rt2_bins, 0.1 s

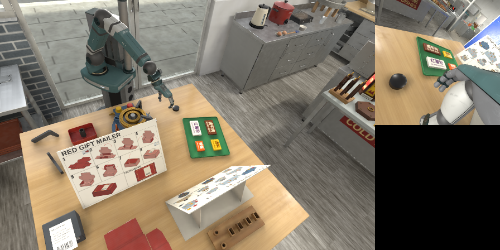R 143 584 103, 0 -1 -100, 16 99 -1, 63, tips 15 8 124, 24 86 125, 6 86 125. Base. Camera 980 984 1007, -63 -17 -76, -41 90 13

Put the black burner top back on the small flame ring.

0 113 135 118 129 128 134 88 128 128 128 128 128 128 128 128 128 128 128 128
